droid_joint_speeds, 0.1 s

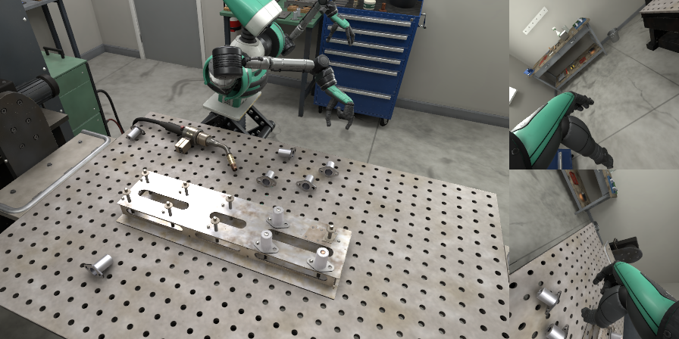R joints -22 130 41 115 -104 68 -135, 537 -277 207, 5 -45 -89, 99 11 1, 32, tips 15 14 124, 15 80 125, 7 43 74, -10 41 66, -22 39 60. L joints 5 61 54 120 75 -108 6, 367 469 226, 0 0 -100, -100 0 0, 96, tips 15 12 123, 21 -106 124, 4 -106 125, -13 -107 122, -28 -104 102. Torso joints 211. Base. Camera 687 -1402 916, -30 70 -64, 92 39 0

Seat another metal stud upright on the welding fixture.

[-0.15, 0.00, -0.13, 0.12, -0.26, -0.14, 0.25, 0.66, 0.000, 0.000, 0.000, 0.000, 0.000, 0.000, 0.000, 0.000, 0.000, 0.000, 0.000, 0.000, 0.000, 0.000, 0.000, 0.00, 0.01, -0.01, 0.00, 0.00, 0.00, 0.00, 0.00, 0.000, 0.000, 0.000, 0.000, 0.000, 0.000, 0.000, 0.000, 0.000, 0.000, 0.000, 0.000, 0.000, 0.000, 0.000, 0.000, 0.000, 0.000, 0.00]
